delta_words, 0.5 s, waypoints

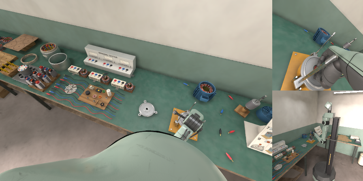R 353 794 317, 0 100 4, 75 -2 66, 0, tips 23 50 124, 26 65 125, 8 52 84, -13 49 75. Base. Head 19 54. Camera 848, 0 81 58, 100 0 0

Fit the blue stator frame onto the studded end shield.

R left 3 up 34 near 2 tipnear 1 open 21t499479505i496519505m500500506r500500504 B500500500 E499500
